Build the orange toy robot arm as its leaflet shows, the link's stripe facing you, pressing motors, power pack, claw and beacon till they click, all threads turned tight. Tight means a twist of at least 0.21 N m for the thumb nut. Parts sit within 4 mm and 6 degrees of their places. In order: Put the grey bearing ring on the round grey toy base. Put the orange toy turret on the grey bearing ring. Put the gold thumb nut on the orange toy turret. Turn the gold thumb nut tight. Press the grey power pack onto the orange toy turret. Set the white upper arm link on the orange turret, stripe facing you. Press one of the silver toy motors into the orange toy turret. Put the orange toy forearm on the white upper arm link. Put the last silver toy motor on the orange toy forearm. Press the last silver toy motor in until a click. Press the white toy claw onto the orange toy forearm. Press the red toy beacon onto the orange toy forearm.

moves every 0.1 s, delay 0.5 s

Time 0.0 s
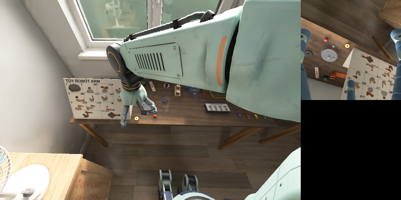C551 R483600314500600499400500507142t500418647i571541647m429541647e540512254

hold
B504500501
B514501502
B527502503
B539503505
B550503507
B557504508
B561504508
B560504508
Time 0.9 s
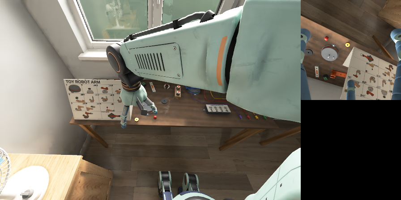C551 R483600315500600500400500507142t500418647i571541647m429541647e540512255

B557504508
B553504508
B544503506
B532502504
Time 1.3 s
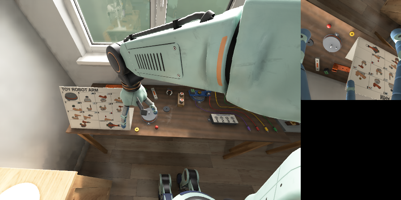C551 R483600314500600500400500507142t500418647i571541647m429541647e540512251

B519501503
hold
hold
hold
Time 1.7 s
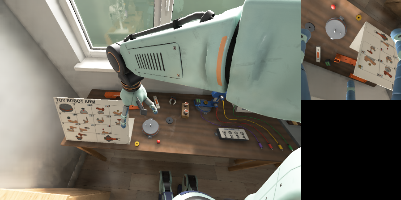C552 R483601314500600499400500507142t500418647i571541647m429541647e540512251

hold
hold
hold
hold
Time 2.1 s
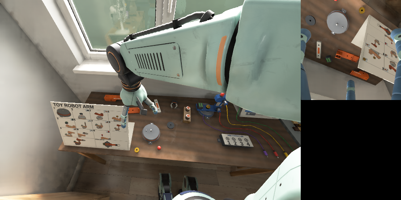C552 R483600314500600499400500507142t500418647i571541647m429541647e540512254

R509511504500503500500t500507500i494497500m506497500
R519522509500506500500t500512500i490494500m510494500
R527531513500509500500t500511500i490494500m510494500
R532537514500511500500t500509499i491495499m509495499
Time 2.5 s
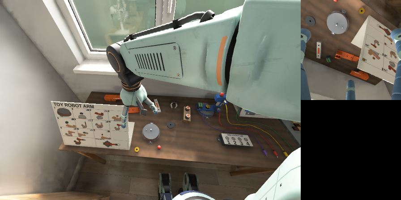C551 R483600314500600499400500507142t500418647i571541647m429541647e540512254

R534538514501511500500t500506500i491495500m509495500
R534538515501511500500t500505500i490495500m510495500
R534539515500511499500t500505500i490494500m510494500
R534539515500511499500t500507500i490494500m510494500
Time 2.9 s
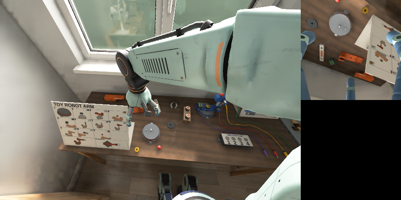C551 R489607317500600499401500513129t500428647i563536647m437536647e540512255

R534540515501512500500t500508500i490494500m510494500
R534539515501512500500t500508500i490494500m510494500
R534539515501511499500t500508500i496498500m504498500
R533539516501511499500t500509500i496497500m504497500
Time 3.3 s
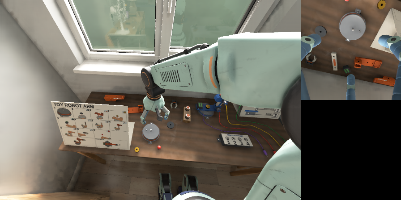C551 R502622323499600499404500528109t500435647i553531647m447531647e541514260

R531541514501510500500t500509500
R528543512501509500500t500502499i495497499m505497499
R518539508501506499500t500511498i483490496m517490496
R509533505501503499500t500504499i495497499m505497499
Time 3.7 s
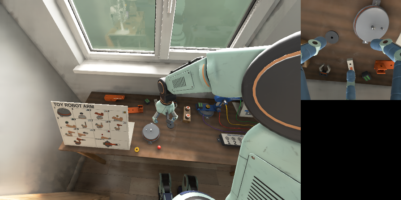C551 R519642330499600499411500546081t500446647i540523647m460523647e541518270

R503518502t500514498i488493497m512493497
R501506500t500498501i509505502m491505502
R499500499500500500500
R499500500i510506502m490506502
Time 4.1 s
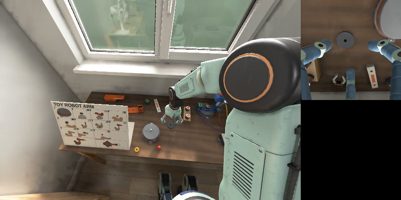C551 R532660336499600500419500559069t500454646i535520646m465520646e543527282

hold
hold
hold
hold
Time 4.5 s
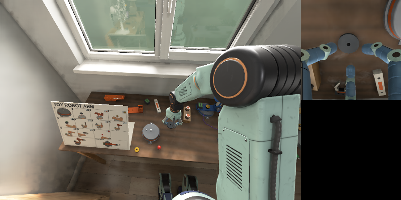C551 R533667336500600500420500560055t500462646i530517646m470517646e543532288

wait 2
R502509500
R503518500
R503521501
R502520501
R501519500
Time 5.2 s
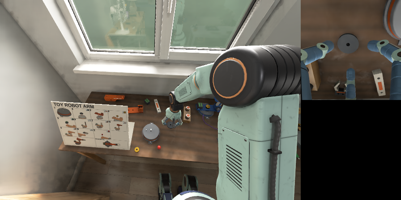C551 R533667336500600500420500560068t500458646i536521647m464521647e543532288

R501517499
R501510500
hold
Rt500512500i490495500m510494500
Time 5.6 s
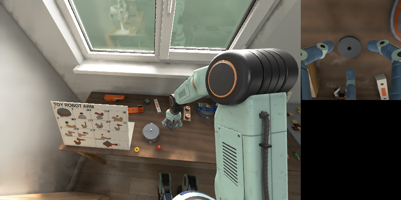C551 R534673336500600500420500560068t500458646i536521647m464521647e543536292

hold
Rt500512500m510494500
Rt500507500i490494500m509495500
Ri492495500m504498500
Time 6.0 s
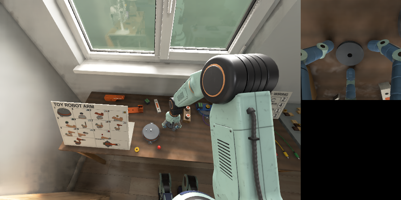C551 R534679337500600500420500560068t500458646i537521646m464521646e542539296

Rt500503500i501500500m500501500
Rt500503499i497499499m504499499
hold
Rm504498499
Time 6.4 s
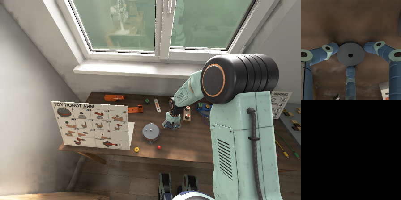C551 R534679337500600500420500560051t500467647i530517646m471516646e542539296

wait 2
R499493499
R496480498
R487470494
R476467490
R468472487500499500500
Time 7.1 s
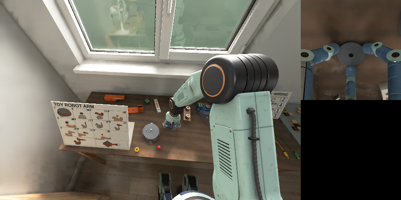C551 R535679337500600500420500560046t500469647i527516646m473515646e542539296

R463478485i496498499
R460481485
R459482484500499500500
R459486483
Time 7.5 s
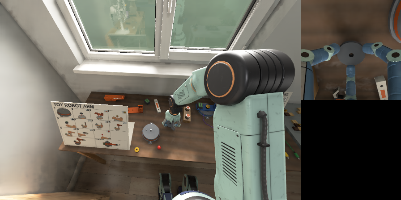C551 R532671335500600500420500560046t500469647i528516646m474515646e542534291

R461492484499499500500
R474506490
R486518494
R495514498
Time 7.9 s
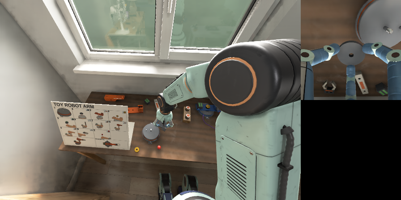C551 R516660329501600500419500559046t500469647i527516646m474515646e536527282

hold
R500500500
hold
R500501500
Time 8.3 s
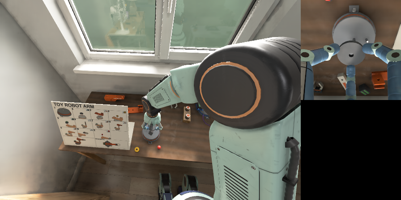C551 R501658323501600500419501558046t500469647i527516646m474515646e530526279

R501503501500500501500
R502506501499500502500
R502506501
R500506501
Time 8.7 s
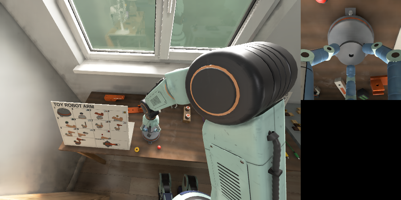C551 R499661322501600500419501558046t500469647i527516646m474515646e528528280

R500506500
R500505500
R500503500
hold
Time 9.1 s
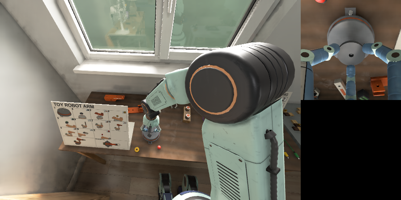C551 R500663322499600499419500558046t500469647i527516646m474515646e528529281

hold
R500505500
R500509500
R500510500
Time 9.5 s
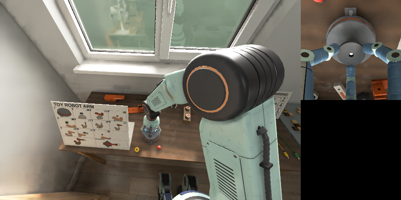C551 R500665323499600499419500558046t500469647i527516646m474515646e528530283

R500509500
R500507500
R500505500
hold
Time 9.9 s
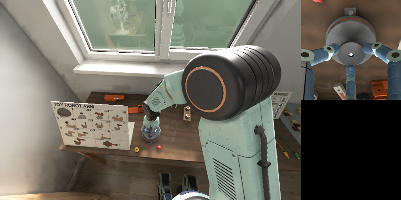C551 R500666323499600499419500558046t500469647i527516646m474515646e527531284

hold
hold
Rt500501500i498499500m502500500
Rt500501500i499500500m501500500
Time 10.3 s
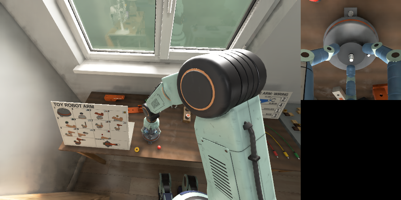C551 R500670323499600499419500558046t500469647i527516646m474515646e526533286

Rt500498500i502501500m498501500
Rt500496500i504502500m496502500
Rt500493500i506503500m494503500
Rt500495500i504502500
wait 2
R500488501
R500475501
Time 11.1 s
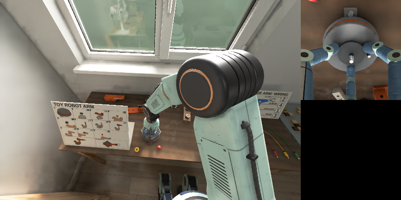C551 R500671322499600499419500558050t500467647i529517647m472516647e526533286

R500468502500499500500
R498466506500497500500t500501500i499500500m501499500
R494468515500494500500t500504499i496498499m504498499
R489472524500490500500t500501500i499500500m501500500
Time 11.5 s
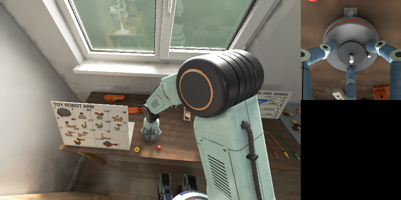C551 R500671322499600499419500558060t500462647i533519647m467519647e526533286

R484474535500485500500t500503499i496498499m504498499
R481478541500482499500t500499500i500500501m499500500
R480486543500482499500
R480494543501482500500t500499501
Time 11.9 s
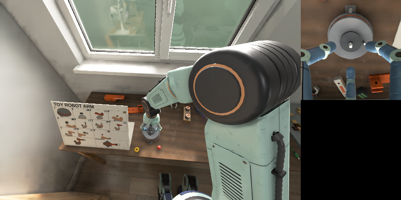C551 R499658324499600499417499556060t500462647i533519647m467519647e530527279

R480504543501482500500
R480512543501482500500
R481522542501482500500
R483528538501484500500
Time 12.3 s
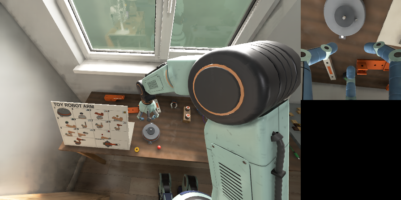C551 R493646338499600499408500538053t500465646i530518646m470517646e528528281

R488531525501489500500
R494531512
R498519504502499501500
R500507501
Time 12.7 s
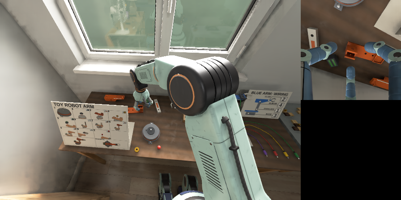C551 R484647357500600499401500511056t500464647i531518647m469518646e522541292

hold
R500500500500500500500
hold
hold
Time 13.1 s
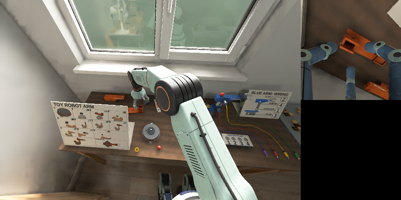C551 R479660368500600499400500494056t500464647i531518647m469518646e516558301

R500508500
R501516500
R501519500
R501519500
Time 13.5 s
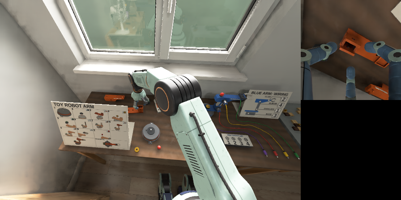C551 R479662369500600500400500494056t500464647i531518647m469518646e516558301

R500517500
R500515500
R500509500
hold
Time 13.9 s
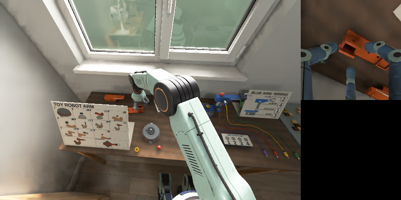C551 R479665369500600500400500494056t500464647i531518647m469518646e516560302

hold
Rt500507499i494496499m505498500
Rt500513499i489493499m510495500
Rt500513500i489493500
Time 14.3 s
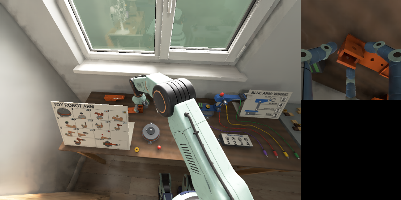C551 R479673369500600500400500494056t500464647i531518647m469518646e515564304

Rt500511500i490494500m510494500
Rt500498500i495498500m504498500
Rt500506497i490495495m509495496
Rt500515493i481489489m519489490
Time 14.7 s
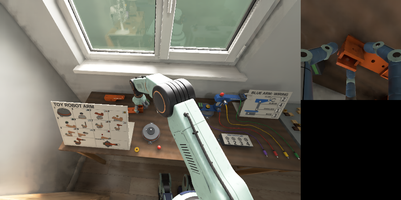C551 R479673369500600500400500494050t500468647i528516647m471517646e515565304

Rt500522489i474486483m526486484
Rt500520490
hold
hold
R500485500
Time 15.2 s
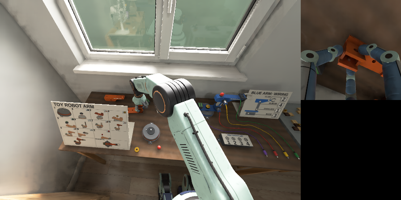C551 R479673369500600500400500494033t500476647i521511647m477512647e515564304

R500470500
R500456500
R501449500
R501446500
R500446500
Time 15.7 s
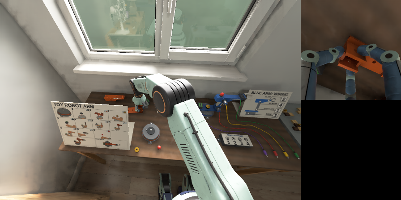C551 R479673369500600500400500494029t500479645i520510646m479512646e515565304

R500446500
R501445499i474488485m526488486
R502447498
R504447495
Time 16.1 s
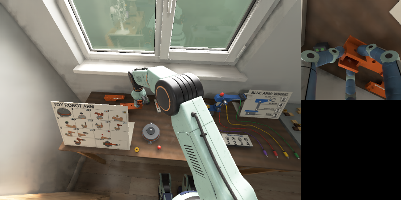C551 R479659369500600500400500494029t500479645i520510646m479511646e517555300

R509450489499501500500
R514454482499502500500
R521461474500503500500
R526470467500503500500
